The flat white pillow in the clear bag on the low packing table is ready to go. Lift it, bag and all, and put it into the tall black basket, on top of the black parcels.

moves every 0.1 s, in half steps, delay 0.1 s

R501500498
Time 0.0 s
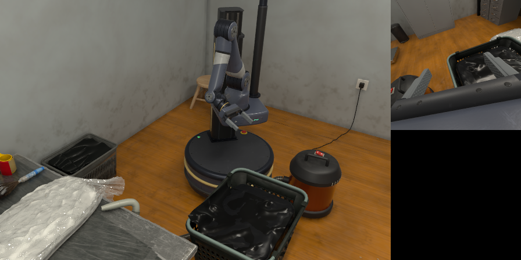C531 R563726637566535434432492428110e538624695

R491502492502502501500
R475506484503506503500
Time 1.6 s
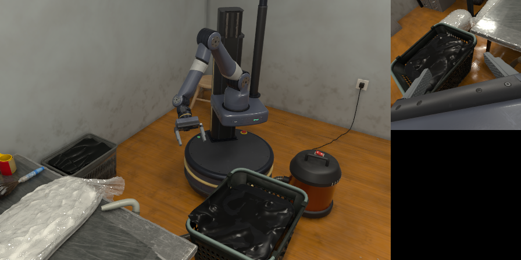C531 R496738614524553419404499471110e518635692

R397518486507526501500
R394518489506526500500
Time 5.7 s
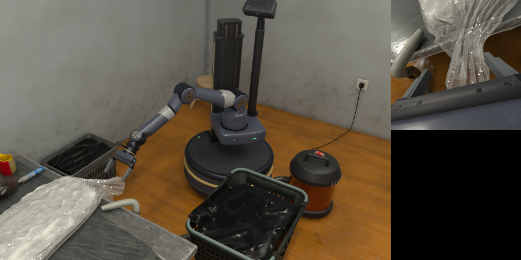C531 R400787612452556432418500558110e489707687

hold
hold
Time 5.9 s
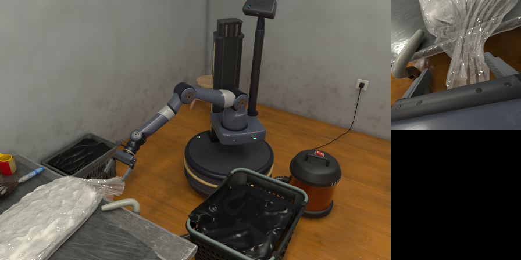C531 R400786612452556432418500558110e489706687

R493514496
R482530490500502500500
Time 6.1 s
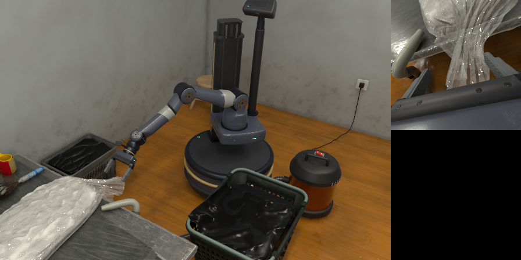C531 R400786612452556432418500558110e488708687

R476542485
R475544484500502500500
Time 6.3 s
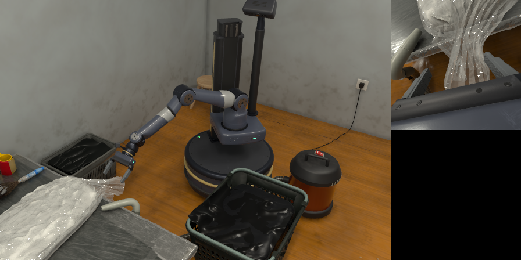C531 R398790611452556432419500558110e487711686

R475548484500504500500
R477546483
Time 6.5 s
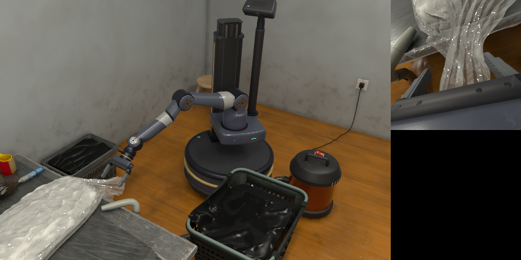C531 R396794609452556433419500559110e486718685

R482542484
R485540484
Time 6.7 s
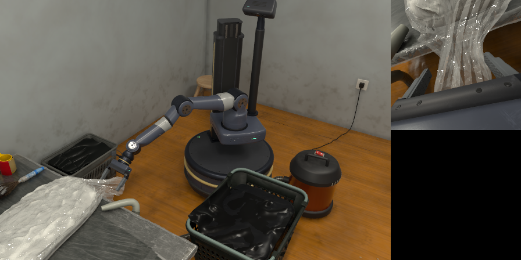C531 R393800607451556433420500560110e485726684

R490534487502500501500
R493528489
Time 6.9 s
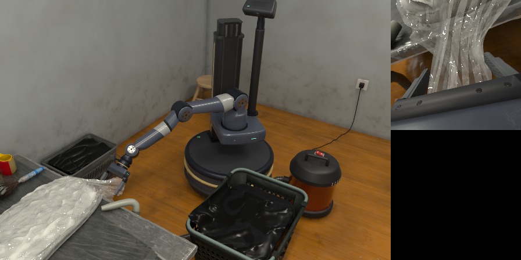C531 R391804605451556433420501560110e485734684

R497514495
hold
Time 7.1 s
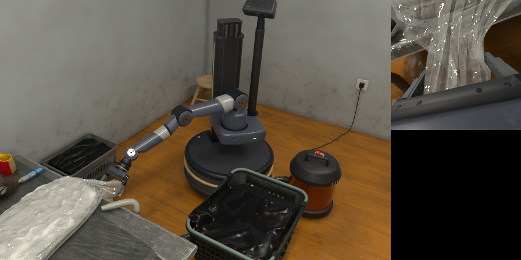C531 R390807604451556434420500560110e485740684

R500498500
R500500500500500500490
